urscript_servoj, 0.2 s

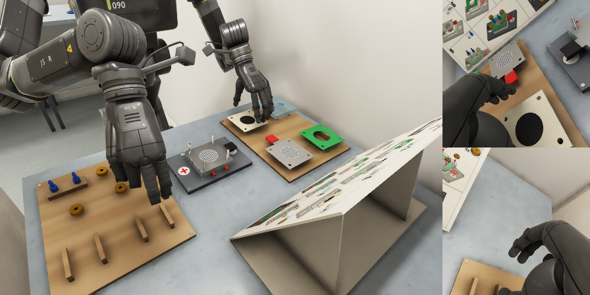R joints 56 23 -43 86 24 -90 47, 601 -174 136, 0 0 -100, 98 -22 0, 41, tips 16 19 124, 24 75 126, 6 75 125, -10 41 66, -21 39 60. L joints 8 24 -18 129 10 -91 29, 401 190 52, 4 -2 -100, -100 0 -4, 96, tips 15 12 123, 21 -106 124, 4 -106 125, -13 -107 122, -28 -104 102. Torso joints 356. Base. Camera 889 -249 446, -63 45 -64, 56 83 3
servoj([0.9765, 0.4065, -0.7530, 1.5061, 0.4174, -1.5743, 0.8274]) # right
rq_move(146) # right
set_thumb([0.016, 0.019, 0.124]) # right
set_index([0.024, 0.075, 0.126]) # right
set_middle([0.006, 0.075, 0.125]) # right
set_ring([-0.010, 0.041, 0.066]) # right
set_little([-0.021, 0.039, 0.060]) # right
servoj([0.1451, 0.4186, -0.3190, 2.2553, 0.1758, -1.5868, 0.5124]) # left
rq_move(0) # left
set_thumb([0.015, 0.012, 0.123]) # left
set_index([0.021, -0.106, 0.124]) # left
set_middle([0.004, -0.106, 0.125]) # left
set_ring([-0.013, -0.107, 0.122]) # left
set_little([-0.028, -0.104, 0.102]) # left
set_torso([0.356])
set_base([0.000, 0.000, 0.0000])

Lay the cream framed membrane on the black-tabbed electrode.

rq_move(145) # right
set_thumb([0.015, 0.019, 0.124]) # right
set_index([0.024, 0.075, 0.125]) # right
set_little([-0.021, 0.039, 0.059]) # right
servoj([0.1382, 0.4194, -0.3200, 2.2449, 0.1728, -1.5721, 0.5116]) # left
set_base([0.000, 0.000, -0.0002])
